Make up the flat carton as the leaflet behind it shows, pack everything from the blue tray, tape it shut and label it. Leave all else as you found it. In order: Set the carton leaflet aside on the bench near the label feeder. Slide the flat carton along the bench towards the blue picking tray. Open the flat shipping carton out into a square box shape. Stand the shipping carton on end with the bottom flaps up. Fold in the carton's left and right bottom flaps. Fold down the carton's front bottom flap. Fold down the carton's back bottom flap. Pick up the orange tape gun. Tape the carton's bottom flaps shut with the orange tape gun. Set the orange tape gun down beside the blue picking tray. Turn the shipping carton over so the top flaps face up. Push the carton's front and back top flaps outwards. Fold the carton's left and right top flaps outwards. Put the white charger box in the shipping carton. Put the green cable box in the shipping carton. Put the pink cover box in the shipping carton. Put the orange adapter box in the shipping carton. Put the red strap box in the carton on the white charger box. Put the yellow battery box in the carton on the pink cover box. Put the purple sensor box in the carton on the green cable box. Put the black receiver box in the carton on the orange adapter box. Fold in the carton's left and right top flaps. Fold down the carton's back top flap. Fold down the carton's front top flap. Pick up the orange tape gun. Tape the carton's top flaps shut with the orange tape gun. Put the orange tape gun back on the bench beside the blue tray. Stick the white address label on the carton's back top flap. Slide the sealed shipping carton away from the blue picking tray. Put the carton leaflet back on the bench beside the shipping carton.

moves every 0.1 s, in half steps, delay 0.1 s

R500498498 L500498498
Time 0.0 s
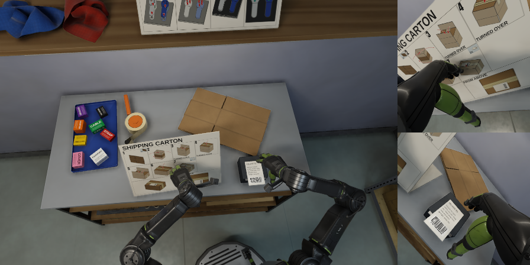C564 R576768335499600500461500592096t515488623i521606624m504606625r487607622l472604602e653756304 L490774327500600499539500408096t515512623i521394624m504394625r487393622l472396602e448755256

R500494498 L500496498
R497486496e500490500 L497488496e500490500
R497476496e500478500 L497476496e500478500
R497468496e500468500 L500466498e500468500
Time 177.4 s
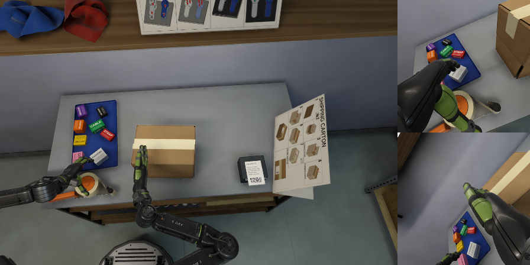C564 R432734334416507553554512583028t556604574i526640601m504653602r483645598l460623585e525749259 L390768332543590500510496401096t515526614i521380615m504379616r487379613l472383592e297728285

L510452513503484449500
L500456512505484449500e473520465
L488460514505482449500
L476466516507480451500
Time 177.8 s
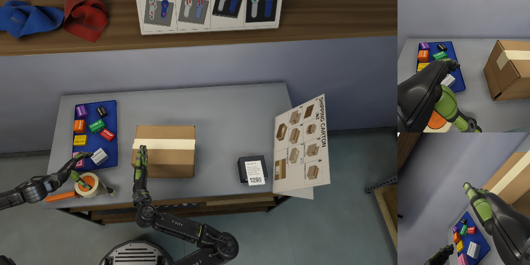C564 R432734334416507553554512583028t556604574i526640601m504653602r483645598l460623585e525749259 L393757335573567510520492402096t515526614i521380615m504379616r487379613l472383592e291733277

L464474515507480451500
L449482513509480450500
L433494510511478452500
L428510502512480458500e468534420
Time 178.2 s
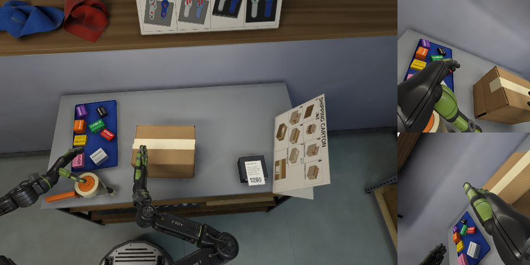C564 R432734334416507553554512583028t556604574i526640601m504653602r483645598l460623585e525749259 L385751340590536526531489406096t515526614i521380615m504379616r487379613l472383592e283741263

L433524495511486466500
L438530493510488470500
L447530493509490477500
L471520494506494487500
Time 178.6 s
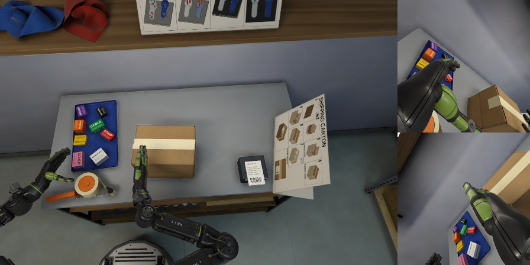C564 R431734334416507553554512583028t556604574i526640601m504653602r483645598l460623585e525749259 L370755339592510537538487409096t515526614i521380615m504379616r487379613l472383592e280750247

L492506497
hold
L502498500
hold
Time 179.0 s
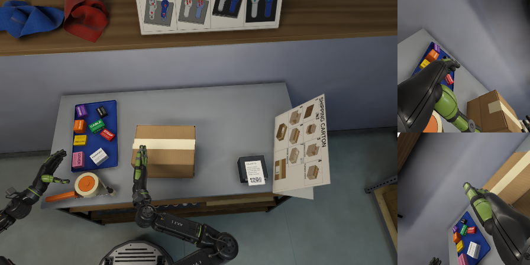C564 R431734334416507553554512583028t556604574i526640601m504653602r483645598l460623585e525749259 L368757339592506539539488409096t515526614i521380615m504379616r487379613l472383592e281752245

hold
L502498498
hold
L502498498
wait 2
B500499500
B500493501
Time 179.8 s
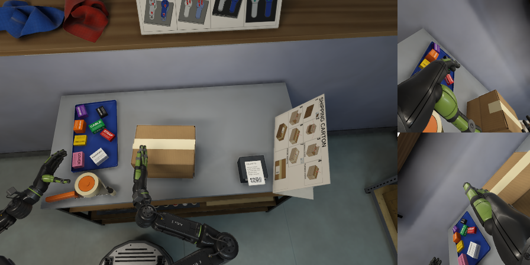C564 R431734334416507553554512583028t556604574i526640601m504653602r483645598l460623585e525749259 L368757339592506539539488409096t515526614i521380615m504379616r487379613l472383592e281752245

B500483502
B500472503
B500462504
B500453505
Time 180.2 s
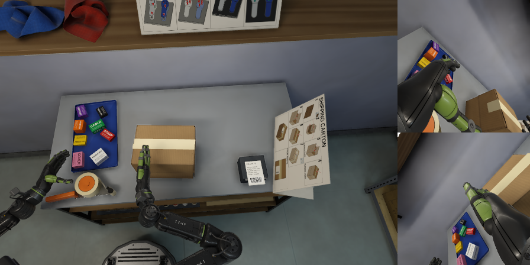C564 R438734334415507553553512584028t556604574i526640601m504653602r483645598l460623585e536749260 L375757339592506540540487409096t515526614i521380615m504379616r487379613l472383592e292752245

B500447506
L502498498 B500443506
B501441506
B501440506
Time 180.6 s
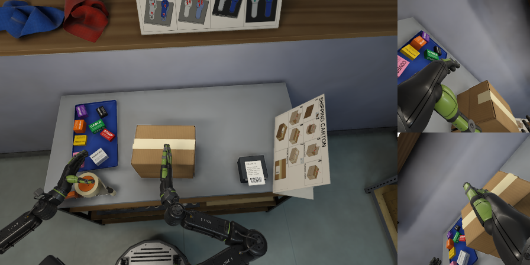C564 R461734335415507551552512585028t556604574i526640601m504653602r483645598l460623585e560749263 L398757339591506541542488410096t515526614i521380615m504379616r487379613l472383592e316752243

B500441506
B500444506
B500449506
B500456505
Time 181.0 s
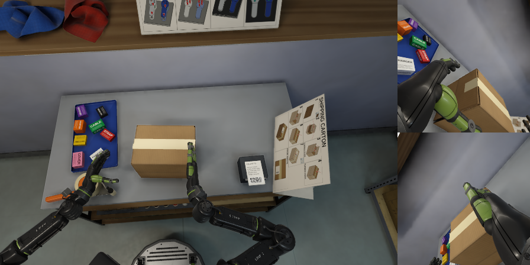C564 R487734337413506550550512586028t556604574i526640601m504653602r483645598l460623585e583749267 L424757339590507543544488411096t515526614i521380615m504379616r487379613l472383592e340752241

B500465504
B500475503
B500485502
hold
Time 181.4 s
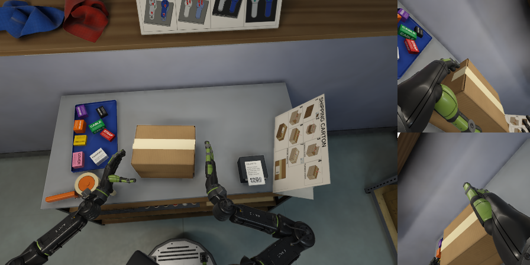C564 R498734337413506549549512586028t556604574i526640601m504653602r483645598l460623585e594749269 L434757340590507544544488411096t515526614i521380615m504379616r487379613l472383592e352752240

hold
hold
hold
hold
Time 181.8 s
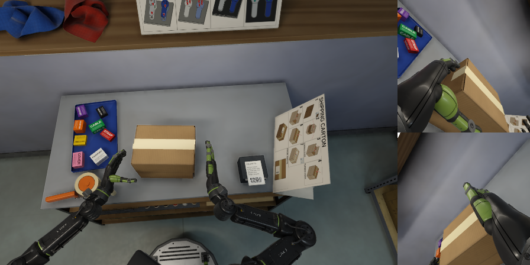C564 R496734337413507549549512586028t556604574i526640601m504653602r483645598l460623585e595749269 L433757339590506544544488411096t515526614i521380615m504379616r487379613l472383592e352752241

hold
hold
hold
hold
